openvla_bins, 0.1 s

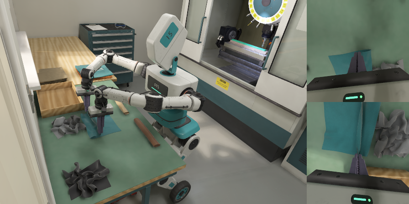R -449 49 1405, -15 87 48, -86 13 -50, 2. L -312 169 1222, -15 87 48, -85 13 -50, 2. Base. Camera 837, 8 -85 -51

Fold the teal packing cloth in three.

128 130 129 128 128 128 3 129 131 129 128 128 128 5 128 128 128
